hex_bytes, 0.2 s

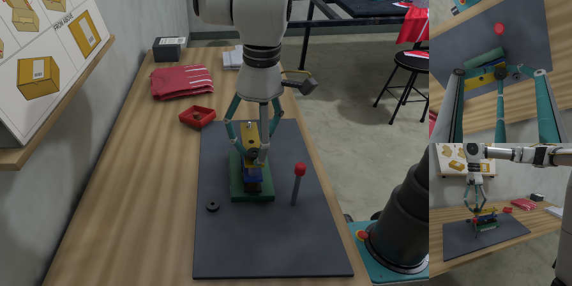R 68 401 442, 0 100 0, -79 0 -61, 29, tips 0 -20 200, 18 11 200, -18 10 200. Camera 542, -2 64 77, 100 4 0

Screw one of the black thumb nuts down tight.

7FF7FB7FE8008066ECECE8007B68037CC7DF8018367E1800
